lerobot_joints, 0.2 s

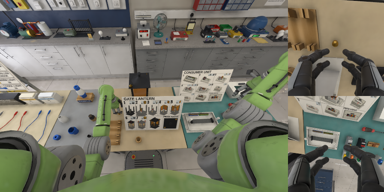R joints 52 25 76 16 69 -158 96, 401 -607 313, 1 1 -100, 19 -98 0, 39, tips 18 -27 147, 18 28 146, -18 28 146, -18 -28 146. L joints 2 -27 75 51 50 -124 -136, 462 184 80, 0 -11 -99, 100 3 0, 33, tips 18 24 146, 18 -25 147, -18 -24 147, -18 24 146. Torso joints 843. Base. Head -2 56. Camera 103 -5 798, 56 -2 -83, -4 -100 0
{"right_j1.pos": 52.1, "right_j2.pos": 24.8, "right_j3.pos": 75.6, "right_j4.pos": 15.9, "right_j5.pos": 68.9, "right_j6.pos": -157.6, "right_j7.pos": 95.8, "right_grip.pos": 31, "right_thumb_x.pos": 18.4, "right_thumb_y.pos": -27.5, "right_thumb_z.pos": 146.8, "right_index_x.pos": 18.4, "right_index_y.pos": 27.5, "right_index_z.pos": 146.1, "right_middle_x.pos": -18.4, "right_middle_y.pos": 27.5, "right_middle_z.pos": 146.3, "right_ring_x.pos": -18.4, "right_ring_y.pos": -27.9, "right_ring_z.pos": 146.2, "left_j1.pos": 2.3, "left_j2.pos": -26.6, "left_j3.pos": 75.0, "left_j4.pos": 51.2, "left_j5.pos": 49.8, "left_j6.pos": -124.1, "left_j7.pos": -136.4, "left_grip.pos": 26, "left_thumb_x.pos": 18.2, "left_thumb_y.pos": 24.2, "left_thumb_z.pos": 146.3, "left_index_x.pos": 18.4, "left_index_y.pos": -24.8, "left_index_z.pos": 146.5, "left_middle_x.pos": -18.4, "left_middle_y.pos": -24.4, "left_middle_z.pos": 146.6, "left_ring_x.pos": -18.4, "left_ring_y.pos": 24.0, "left_ring_z.pos": 146.1, "t1.pos": 843.3, "forward.pos": 0.0, "left.pos": 0.0, "turn_left.pos": 0.0, "pan.pos": -2.4, "tilt.pos": 56.1}

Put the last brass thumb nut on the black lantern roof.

{"right_j1.pos": 52.1, "right_j2.pos": 24.9, "right_j3.pos": 75.3, "right_j4.pos": 16.1, "right_j5.pos": 68.8, "right_j6.pos": -157.5, "right_j7.pos": 95.7, "right_grip.pos": 31, "right_thumb_x.pos": 18.4, "right_thumb_y.pos": -27.5, "right_thumb_z.pos": 146.9, "right_index_x.pos": 18.4, "right_index_y.pos": 27.5, "right_index_z.pos": 146.0, "right_middle_x.pos": -18.4, "right_middle_y.pos": 27.2, "right_middle_z.pos": 146.4, "right_ring_x.pos": -18.4, "right_ring_y.pos": -27.2, "right_ring_z.pos": 146.4, "left_j1.pos": 2.2, "left_j2.pos": -27.2, "left_j3.pos": 71.9, "left_j4.pos": 52.6, "left_j5.pos": 47.1, "left_j6.pos": -119.7, "left_j7.pos": -137.7, "left_grip.pos": 26, "left_thumb_x.pos": 18.2, "left_thumb_y.pos": 23.9, "left_thumb_z.pos": 146.2, "left_index_x.pos": 18.4, "left_index_y.pos": -25.6, "left_index_z.pos": 146.5, "left_middle_x.pos": -18.4, "left_middle_y.pos": -24.7, "left_middle_z.pos": 146.7, "left_ring_x.pos": -18.4, "left_ring_y.pos": 23.3, "left_ring_z.pos": 146.1, "t1.pos": 843.6, "forward.pos": -0.1, "left.pos": 0.0, "turn_left.pos": 0.0, "pan.pos": -2.4, "tilt.pos": 56.1}
